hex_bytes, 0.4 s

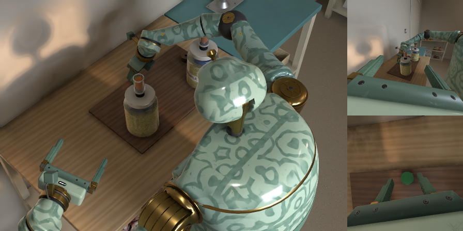R -146 1258 1199, -32 92 21, 57 0 82, 63. L -233 963 634, 31 7 95, 91 25 -32, 110. Base. Camera 1331, 0 79 62, 100 0 0

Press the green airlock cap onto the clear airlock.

7F58288648008008006DB800800800800800800000800800800
